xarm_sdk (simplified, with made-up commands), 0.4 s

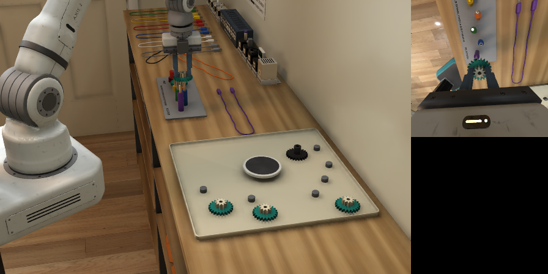R 606 173 145, 0 0 -100, 85 -53 0, 27. Base. Camera -367 -1116 837, 55 67 -49, 77 -64 -1
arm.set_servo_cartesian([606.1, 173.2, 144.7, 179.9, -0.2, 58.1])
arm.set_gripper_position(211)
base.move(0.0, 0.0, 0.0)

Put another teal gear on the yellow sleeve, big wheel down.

arm.set_servo_cartesian([654.4, 263.3, 136.1, 180.0, -0.6, 58.6])
arm.set_gripper_position(149)
